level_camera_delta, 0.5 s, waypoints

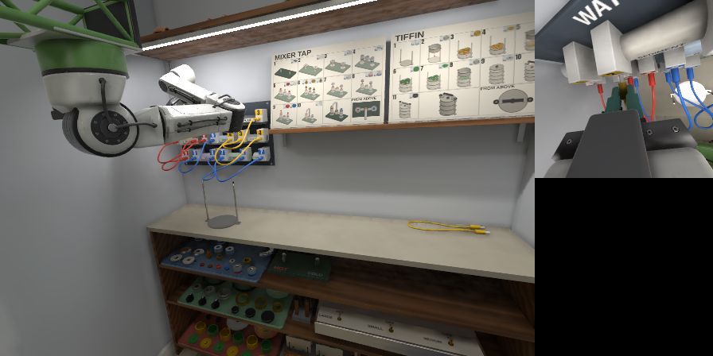R -357 14 1170, -14 80 58, 86 39 -32, 14. Base. Camera 476, -2 26 97, 100 7 0

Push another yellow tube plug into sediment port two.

R511499521498501501486 B500500500
